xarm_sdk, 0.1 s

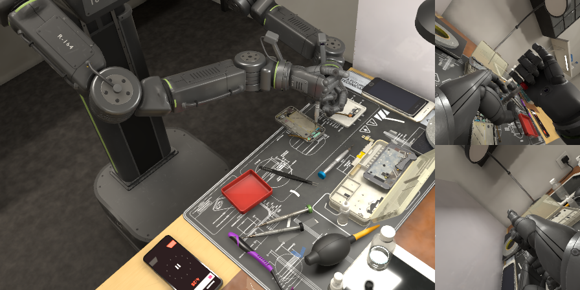R 567 216 163, 40 92 -3, 92 -40 -1, 0, tips 46 84 66, 19 39 48, 4 38 45, -10 35 39, -24 38 54. L 543 154 86, 0 -100 0, -100 0 0, 12, tips 14 -22 91, 14 -57 92, 5 -37 62, -8 -33 55, -18 -33 50. Base. Camera 937 -415 763, -53 39 -75, 69 72 -11
right.set_servo_cartesian([567.5, 215.7, 162.8, -160.1, -88.3, 46.4])
right.set_gripper_position(0)
right.move_thumb(45.8, 84.4, 65.8)
right.move_index(18.9, 39.3, 47.7)
right.move_middle(4.1, 37.6, 44.7)
right.move_ring(-10.0, 35.3, 38.9)
right.move_little(-24.0, 37.8, 53.6)
left.set_servo_cartesian([542.6, 154.2, 85.8, 34.6, -89.8, 55.6])
left.set_gripper_position(126)
left.move_thumb(14.4, -22.3, 90.8)
left.move_index(14.2, -56.9, 91.7)
left.move_middle(5.0, -36.8, 62.3)
left.move_ring(-8.1, -33.2, 54.6)
left.move_little(-18.3, -32.8, 49.6)
base.move(0.0, 0.0, 0.0)

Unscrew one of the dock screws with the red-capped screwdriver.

right.set_servo_cartesian([568.3, 215.4, 165.3, -159.0, -88.3, 45.3])
right.move_thumb(45.5, 84.4, 65.9)
right.move_index(19.0, 40.8, 46.8)
right.move_middle(4.1, 39.6, 44.4)
right.move_ring(-10.1, 36.5, 38.1)
right.move_little(-24.3, 38.2, 53.4)
left.set_servo_cartesian([542.8, 154.4, 86.8, 53.5, -89.9, 36.7])
left.set_gripper_position(130)
left.move_thumb(14.5, -22.3, 91.1)
left.move_index(14.3, -56.5, 90.8)
left.move_middle(5.0, -36.9, 62.6)
left.move_ring(-8.1, -34.2, 55.2)
left.move_little(-18.0, -32.8, 49.2)
base.move(0.1, 0.0, 0.0)
